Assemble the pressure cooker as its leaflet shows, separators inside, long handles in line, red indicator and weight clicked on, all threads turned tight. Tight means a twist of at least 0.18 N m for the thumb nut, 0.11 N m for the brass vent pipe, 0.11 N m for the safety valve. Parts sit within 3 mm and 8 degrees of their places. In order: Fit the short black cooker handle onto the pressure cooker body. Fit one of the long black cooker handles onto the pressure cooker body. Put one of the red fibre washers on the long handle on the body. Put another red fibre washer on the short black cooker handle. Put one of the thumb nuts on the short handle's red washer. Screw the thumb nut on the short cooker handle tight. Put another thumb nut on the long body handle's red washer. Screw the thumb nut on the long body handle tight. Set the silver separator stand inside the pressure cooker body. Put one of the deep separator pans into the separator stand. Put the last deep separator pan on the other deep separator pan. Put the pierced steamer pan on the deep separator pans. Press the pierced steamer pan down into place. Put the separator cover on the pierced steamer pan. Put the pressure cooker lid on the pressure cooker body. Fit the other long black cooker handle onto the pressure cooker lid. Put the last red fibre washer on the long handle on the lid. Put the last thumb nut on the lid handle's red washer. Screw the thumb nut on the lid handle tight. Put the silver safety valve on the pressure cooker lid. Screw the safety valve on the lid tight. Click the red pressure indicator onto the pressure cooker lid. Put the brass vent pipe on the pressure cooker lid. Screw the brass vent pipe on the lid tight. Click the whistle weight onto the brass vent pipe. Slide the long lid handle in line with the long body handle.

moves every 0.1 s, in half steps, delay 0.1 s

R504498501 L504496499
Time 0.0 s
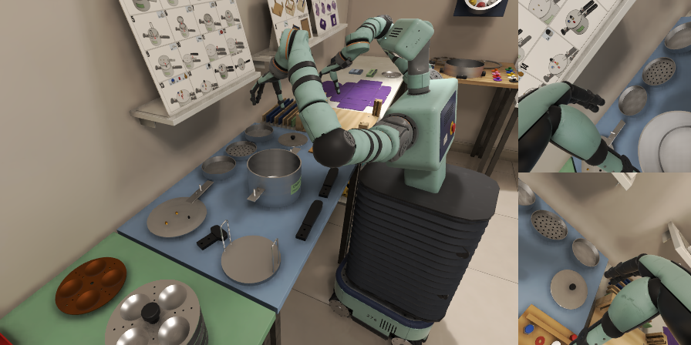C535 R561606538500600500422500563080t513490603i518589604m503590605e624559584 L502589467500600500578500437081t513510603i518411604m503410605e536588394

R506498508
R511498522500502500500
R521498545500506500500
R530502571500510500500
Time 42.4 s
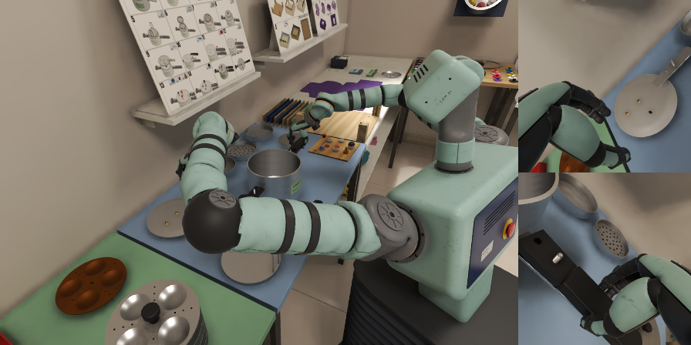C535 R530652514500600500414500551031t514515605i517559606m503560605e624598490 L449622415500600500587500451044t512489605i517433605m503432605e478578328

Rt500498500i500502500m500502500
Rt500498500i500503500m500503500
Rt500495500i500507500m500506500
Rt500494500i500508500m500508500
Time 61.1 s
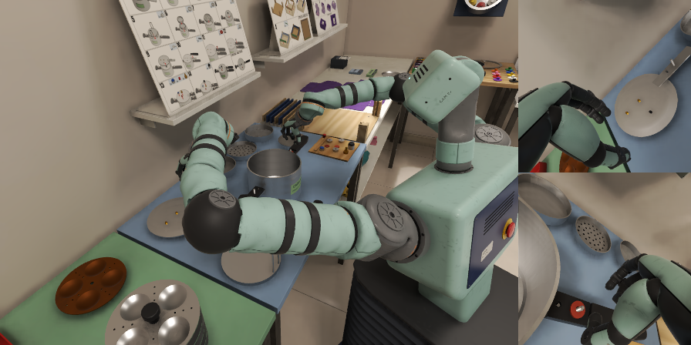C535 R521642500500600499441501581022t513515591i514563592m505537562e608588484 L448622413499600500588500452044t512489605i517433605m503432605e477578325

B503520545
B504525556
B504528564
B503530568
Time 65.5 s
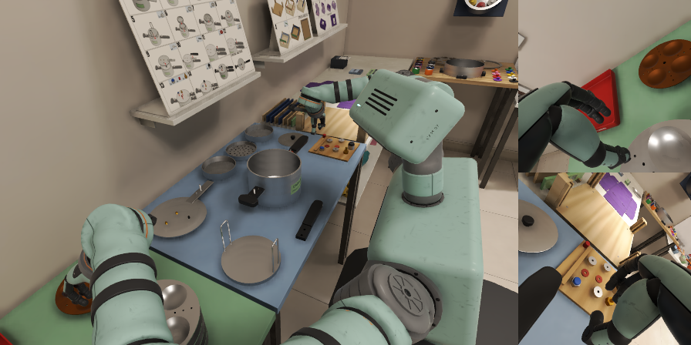C535 R556643523500600499567501574019t513518590i514562591m505537563e610586479 L420622330500600500600500491044t512489605i517433605m503432605e481578262

R578532563502540499500
R577538561502540499500
R571544553502538499500
R558546545502534501500
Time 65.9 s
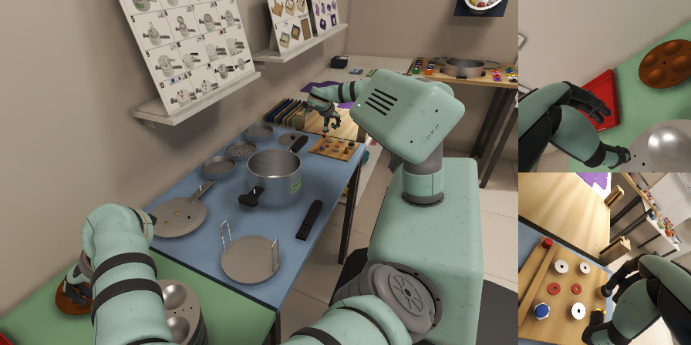C535 R574653538500600499588500547019t513518590i514562591m505537563e609589480 L420622330500600500600500491044t512489605i517433605m503432605e481578262

R540538530502524501500
R523524515502514499500
R511510505
R504500499500502500500
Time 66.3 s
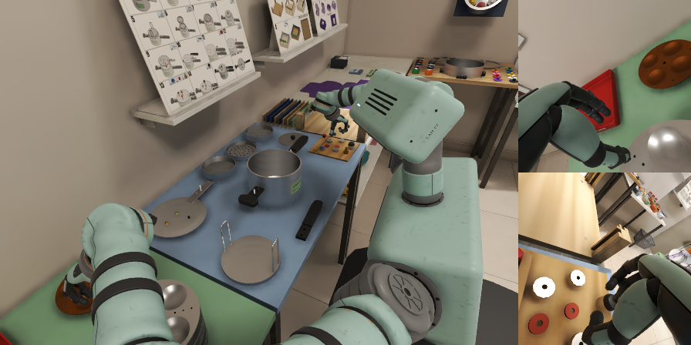C535 R580660542500600500593500536019t513518590i514562591m505537563e606592481 L420622330500600500600500491044t512489605i517433605m503432605e481578262

R501496498
hold
R501502498
R499520498
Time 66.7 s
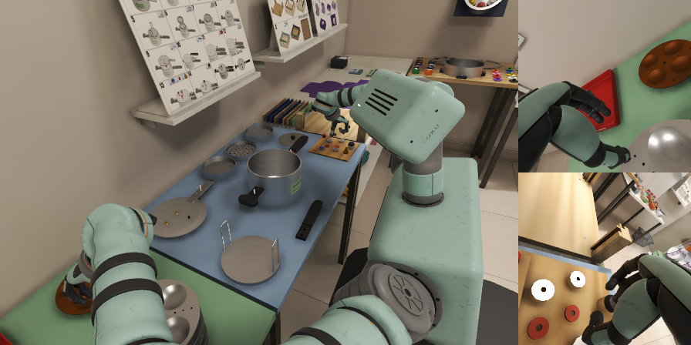C535 R580660543500600499594500535019t513518590i514562591m505537563e606592481 L420622330500600500600500491044t512489605i517433605m503432605e481578262

R499540498502498501500
R501550496
R501548496
R499534498
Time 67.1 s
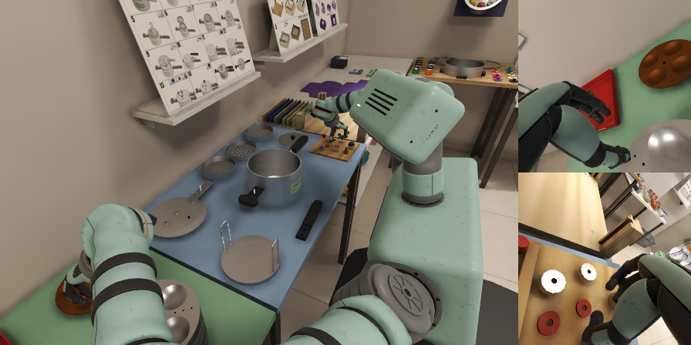C535 R580669542500600500593500536019t513518590i514562591m505537563e603595483 L420622330500600500600500491044t512489605i517433605m503432605e481578262

R501518498
R501510498
R501508498
hold
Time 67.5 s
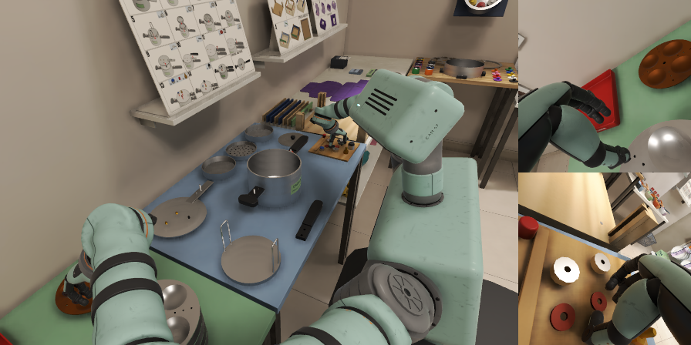C535 R580674542500600500593500536019t513518590i514562591m505537563e602597483 L420622330500600500600500491044t512489605i517433605m503432605e481578262

Ri500500501
Rt501502501i500498501
Rt501504501i500496501
hold
Ri500496501
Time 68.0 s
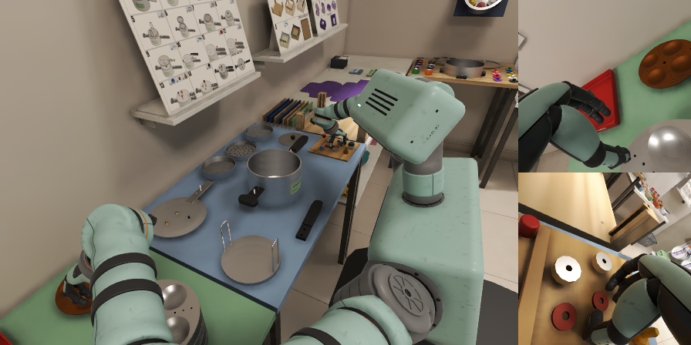C535 R580675542500600500593500536015t514520591i514559591m505537563e602597483 L420622330500600500600500491044t512489605i517433605m503432605e481578262

Rt500503500i500496501
R502502499i500496501
Ri500496501
Rt500502500i500496501
Rt501503500i501496501
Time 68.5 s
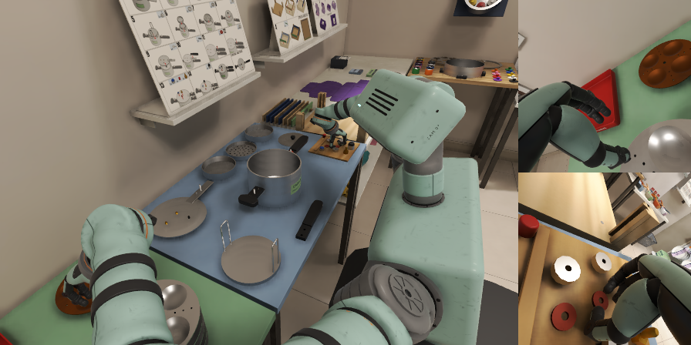C535 R580675542500600500593500536010t514523590i515555591m505537563e602597483 L420622330500600500600500491044t512489605i517433605m503432605e481578262

Ri501496501
Rt500500499i500499500m500500499
Rt500502499i500497499m500500497
hold
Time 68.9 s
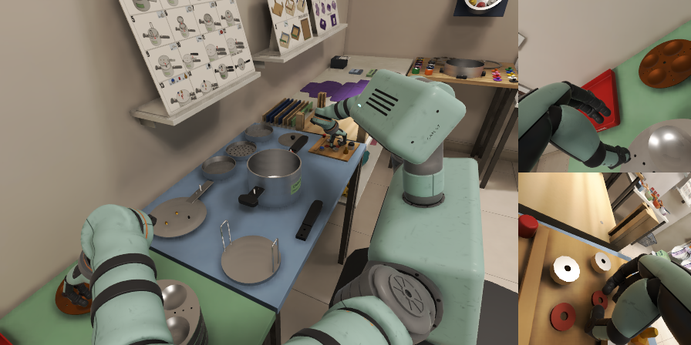C535 R580675542500600500593500536009t514523590i515553591m505537562e602597483 L420622329500600500600500491044t512489605i517433605m503432605e481578262

R501500498t500504499i500497499m500500497
Rm500500497
R501498498
R501494498m500500497
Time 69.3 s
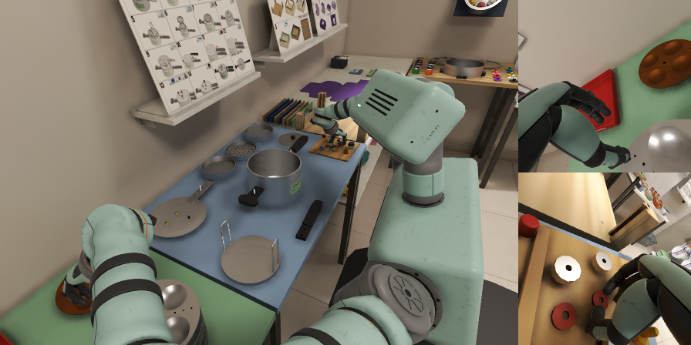C535 R580675542500600500593500536008t514524590i515553591m505537558e602597483 L420622330500600500600500491044t512489605i517433605m503432605e481578262

R502490499
R502486499
R501480498i501496499m500500498
R501476498
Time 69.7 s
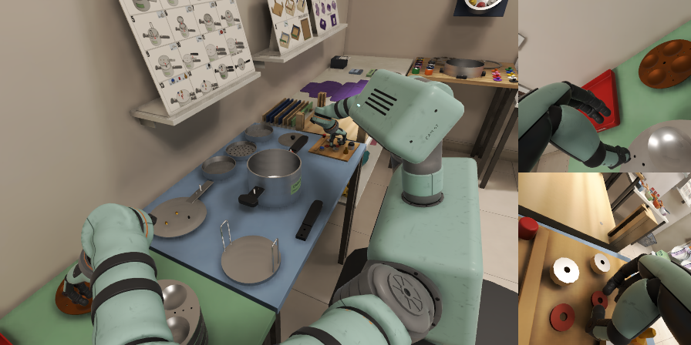C535 R580673542500600500593500536008t514524590i515553591m505537556e603596483 L420622330500600500600500491044t512489605i517433605m503432605e481578262

R503472497
R502470499
R501470498
R501472498
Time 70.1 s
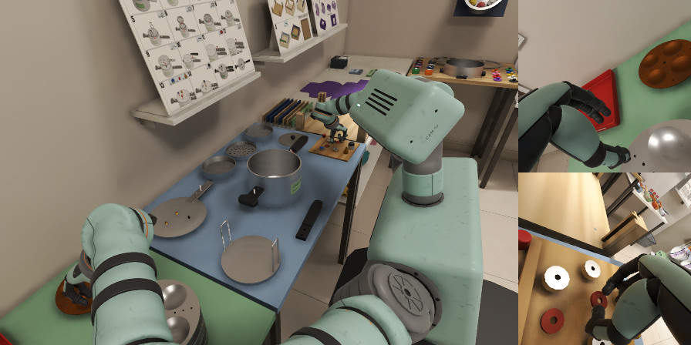C535 R580667542500600500593500536008t514524591i515553592m505537555e605594482 L420622330500600500600500491044t512489605i517433605m503432605e481578262

R501482498
hold
hold
hold
hold
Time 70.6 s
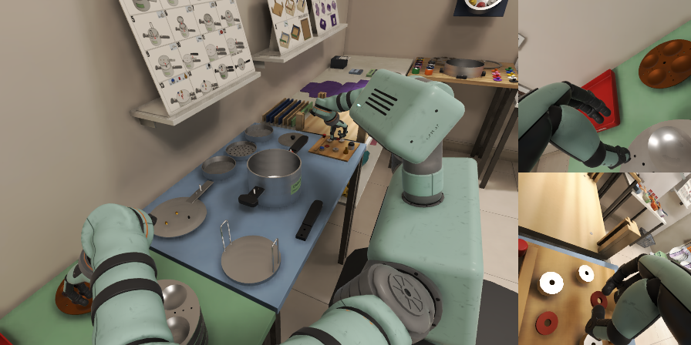C535 R580665542500600500593500536008t514524591i515553592m505537555e605593482 L420622330500600500600500491044t512489605i517433605m503432605e481578262

R501496496
R499496496
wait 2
R501496498
hold
R497492495
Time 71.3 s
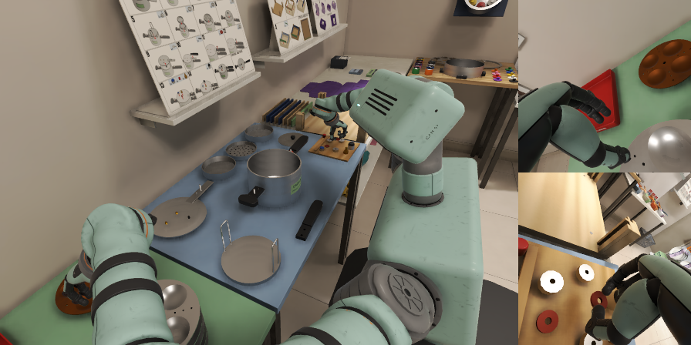C535 R579665542500600500593500536008t514524591i515553592m505537555e605593482 L420622330500600500600500491044t512489605i517433605m503432605e481578262

R493486488500502500500
R486478477500504500500e492486498
R472470465500504500500
R462466456500506500500
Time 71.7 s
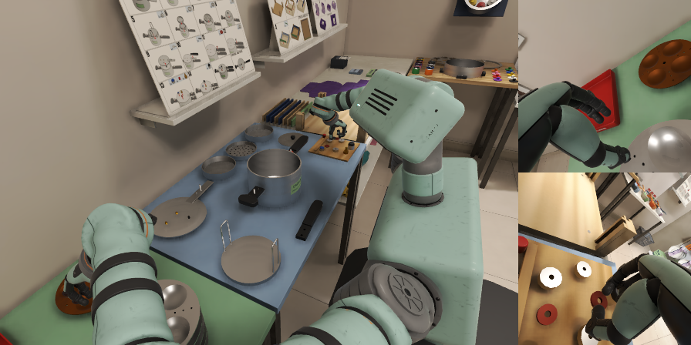C535 R576662539500600500594500534008t514524591i515552592m505537555e605591481 L420622330500600500600500491044t512489605i517433605m503432605e481578262

R459466451500508500500
R458468451500508500500
R458470449498506499500
R456470448498506499500
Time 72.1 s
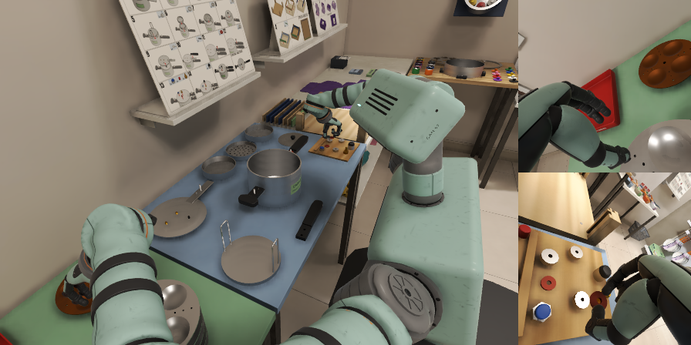C535 R567655528500600501596500530008t514524591i515552592m505537555e603588481 L420622330500600500600500491044t512489605i517433605m503432605e481578262

R456470448500508500500
R457472447500508500500
R457472447498506499500
R454474448498506499500t501504498m500501499
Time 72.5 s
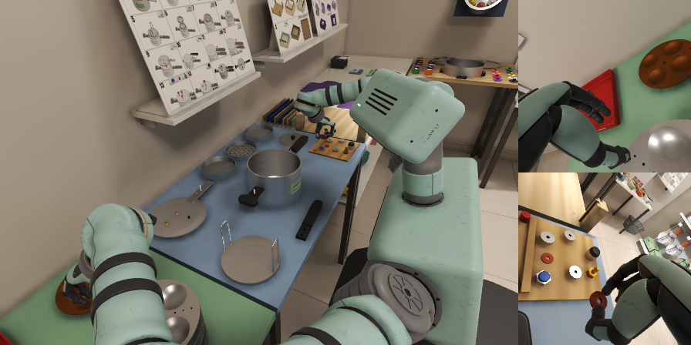C535 R557649517500600501597500525008t514524591i515552592m505537555e599585481 L420622330500600500600500491044t512489605i517433605m503432605e481578262

R454476448498508499500
R456476448498508499500
R456476448500506500500
R457476447500506500500
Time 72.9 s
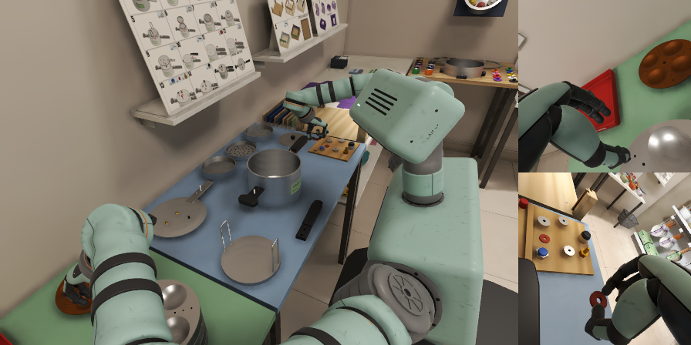C535 R545644504500600501598500519008t514524590i515553592m505538554e591582480 L419622330500600500600500491044t512489605i517433605m503432605e481578262

R457476447498508501500
R455478446498508501500
R454480448498506499500e450480486
R456480448500506500500
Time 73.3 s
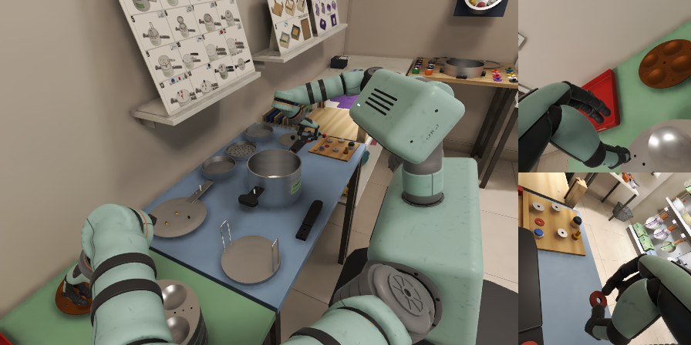C535 R536640494500600500599500514008t515524590i515553592m505538554e582579478 L420622330500600500600500491044t512489605i517433605m503432605e481578262

R456480448500508500500
R454482448498508499500
R455484446498506501500e447490481
R457486447499506502500
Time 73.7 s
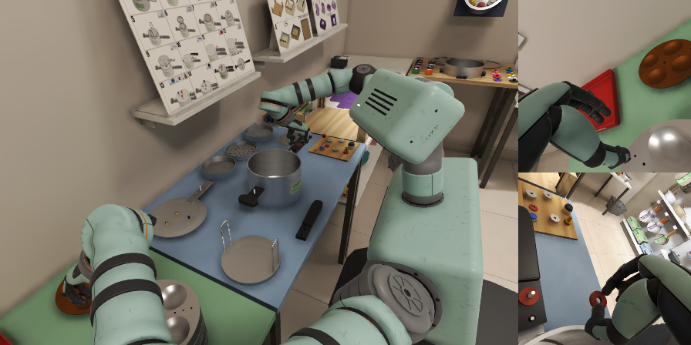C535 R526636482501600500600499509008t515524590i515553592m505538554e572576474 L419622330500600500600500491044t512489605i517433605m503432605e481578262

R457484447500506500500
R455486446500506500500e445490472
R455488446499508502500
R454490448499508502500t500503499
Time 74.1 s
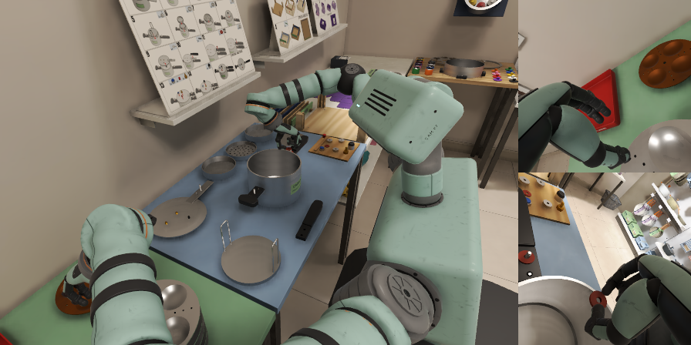C535 R515634470500600500600500504008t515524590i515553592m505538554e561574469 L419622330500600500600500491044t512489605i517433605m503432605e482578262

R456492448498506499500e444500468
R455494446500506500500e446500464
R455496446499506502500
R457500447499506502500
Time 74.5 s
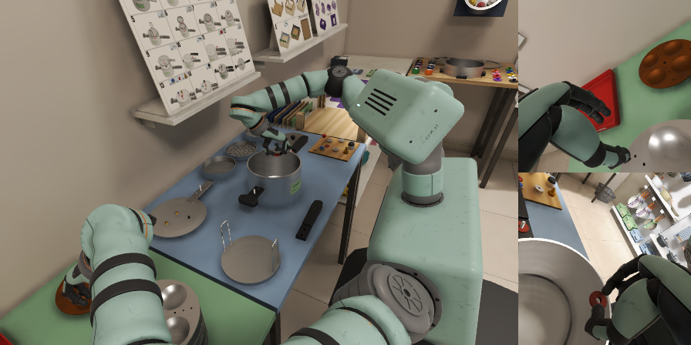C535 R503632457501600500600499498008t515524591i515553592m505538554e550575462 L419622329500600500600500491044t512489605i517433605m503432605e481578262

R457504447499508502500
R456510448499508502500
R458516451500506500500
R461524454500506500500
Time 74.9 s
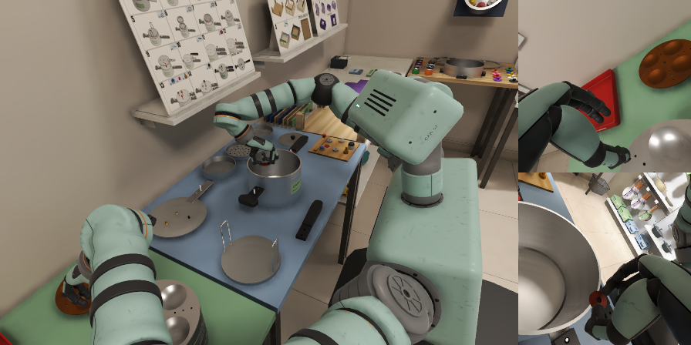C535 R494634446501600500600499493008t515524591i515553592m505538554e539579454 L419622329500600500600500491044t512489605i517433605m503432605e482578262

R467530460499506502500
R479530471
R488522484499502502500
R498512493i500495497
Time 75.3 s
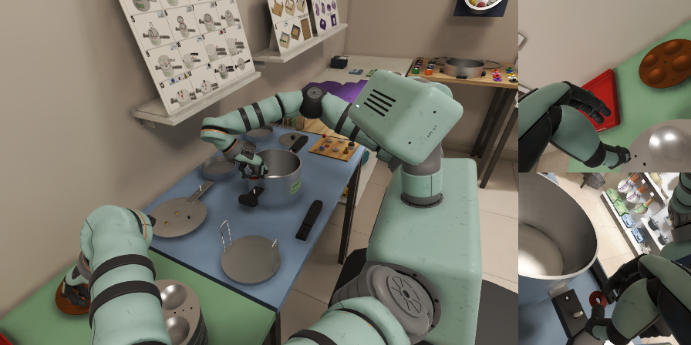C535 R487641438501600500599499490008t515524591i515553592m505538554e533585450 L419622329500600500600500491044t512489605i517433605m503432605e482578262

R502504499499502502500
hold
hold
hold
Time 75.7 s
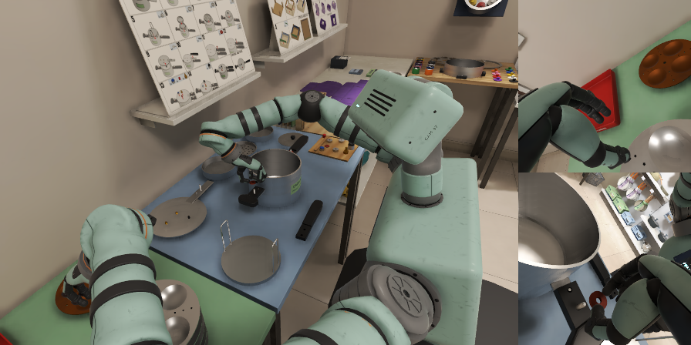C535 R486642438500600500599500489008t515524591i515552591m505538554e532586450 L419622329500600500600500491044t512489605i517433605m503432605e482578262

hold
hold
R508498502
hold
hold
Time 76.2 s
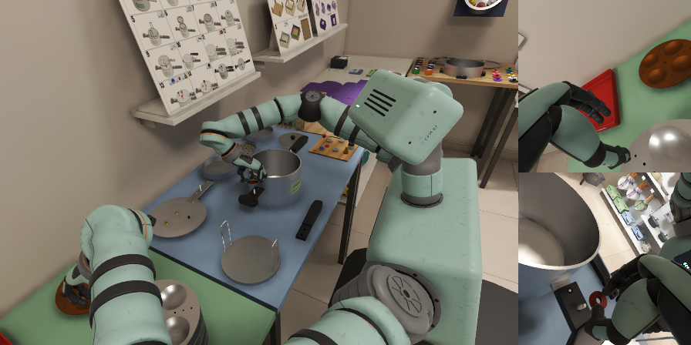C535 R487642438500600500599500489008t515524591i515552591m505538554e533586451 L419622329500600500600500491044t512489605i517433605m503432605e482578262

hold
R504508499
R504520499
R504524501
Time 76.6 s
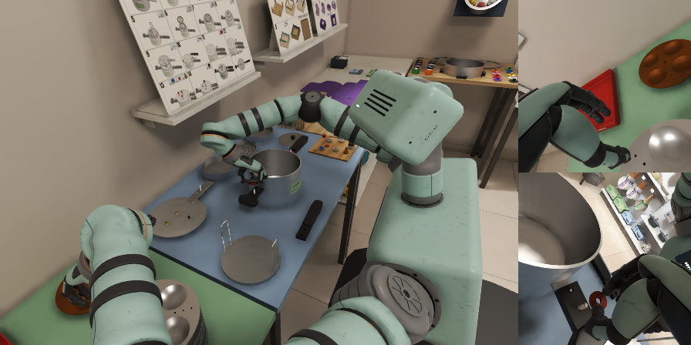C535 R487645438500600500599500489008t515524591i515552591m505538554e533587451 L419622329500600500600500491044t512489605i517433605m503432605e482578262

R504522501
R504514501
R504508501
hold
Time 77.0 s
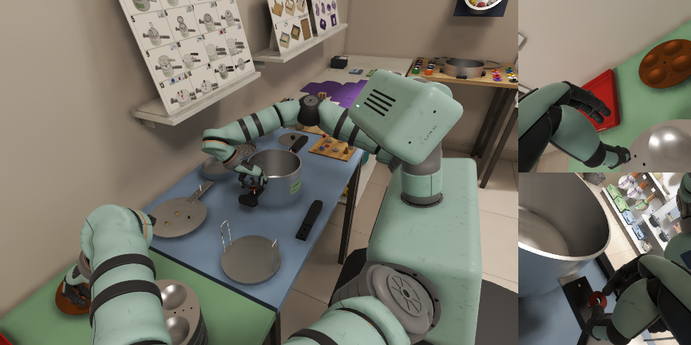C535 R487649438500600500599500489008t515524591i515552591m505538554e532590452 L419622329500600500600500491044t512489605i517433605m503432605e482578262

R502498499
R502498499
R504498499
R506500500
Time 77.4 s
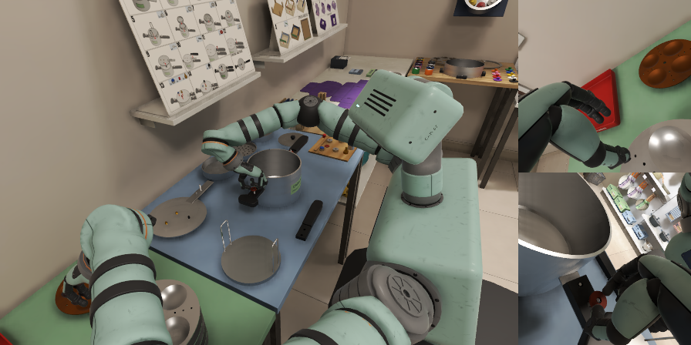C535 R487649438500600500599500489008t515524591i515552591m505538554e532590452 L419622329500600500600500491044t512489605i517433605m503432605e482578262

hold
R506498502
R505498504
R504500501
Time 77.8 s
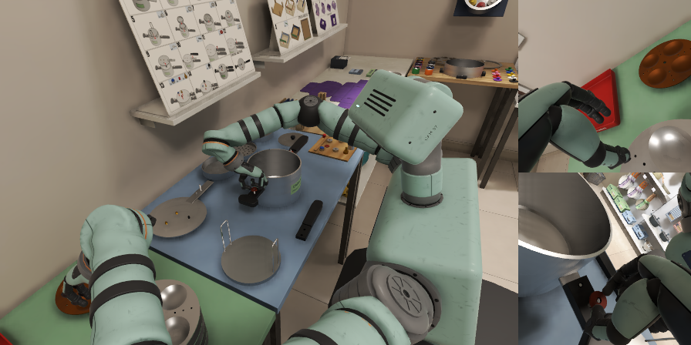C535 R487649438500600500599500489008t515524591i515552591m505538554e533590452 L419622329500600500600500491044t512489605i517433605m503432605e482578262

R502500501
R502500501
hold
R504500499
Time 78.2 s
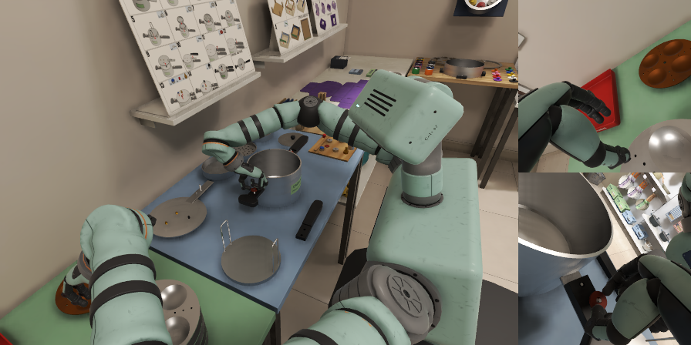C535 R487650438500600500599500489008t515524591i515552591m505538554e532591452 L419622329500600500600500491044t512489605i517433605m503432605e482578262

hold
hold
hold
R504504501
R504510501
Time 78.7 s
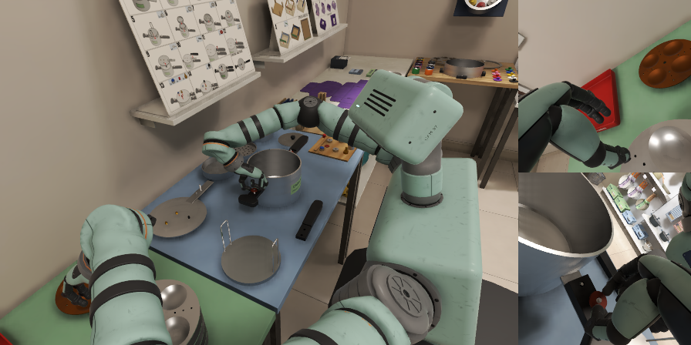C535 R487651438500600500599500489008t515524591i515552591m505538554e532591452 L419622329500600500600500491044t512489605i517433605m503432605e482578262

R502508501
R502506501t500503499i501497499
Rt500501500i500499500
Rt500499500i500501500
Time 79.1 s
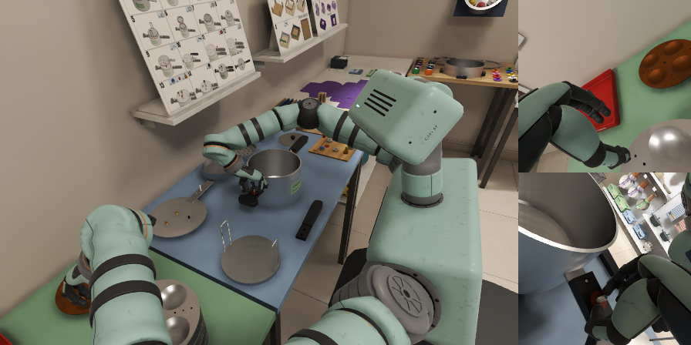C535 R487653438500600500599500489008t515524591i515552591m505538554e532593452 L419622329500600500600500491044t512489605i517433605m503432605e482578262

Rt500498500
Rt500497500i500502500
Rt499494500i499507500m500499503
Rt499493499i499510500m500499505
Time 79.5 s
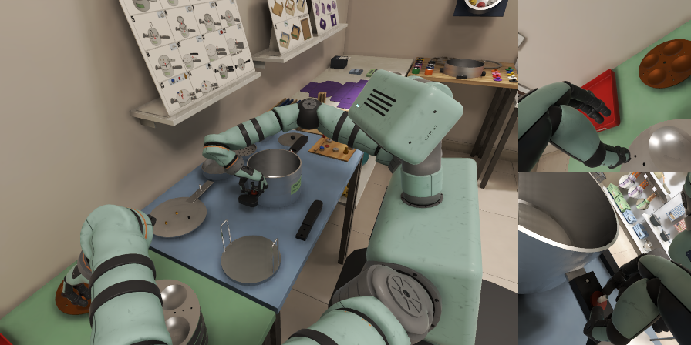C535 R487653438500600500599500489012t514521591i515555591m505538554e532593452 L419622329500600500600500491044t512489605i517433605m503432605e482578262

Rm500499506
Ri499505500m500500505
Rt500499500m500500504
R504496499
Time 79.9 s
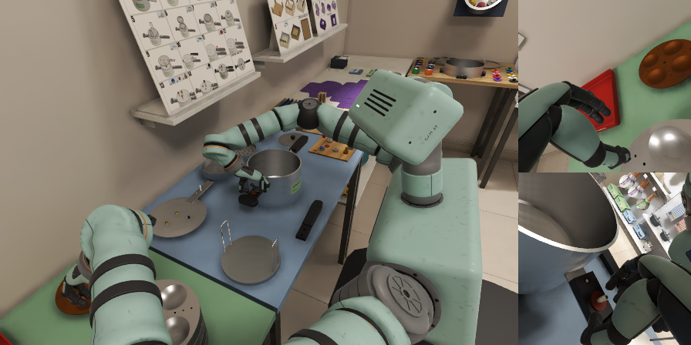C535 R487653438500600500599500489021t514516590i514563591m505537561e532593452 L419622329500600500600500491044t512489605i517433605m503432605e482578262

R504490499
R504480499
R504470501
R504462501
